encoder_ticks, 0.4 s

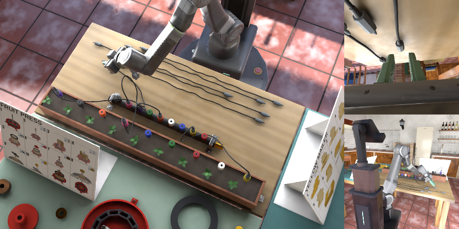R joints 30 31 94 -56 55 -72, 421 -422 44, -16 -69 -71, 97 -23 0, 24. Torso joints 216. Base. Camera 1107 189 1519, -34 -16 -92, -36 93 -3
2386,2406,3120,1410,2672,1227,24,216,0,0,2048

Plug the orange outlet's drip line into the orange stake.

2401,2427,3145,1373,2627,1258,24,216,0,0,2048
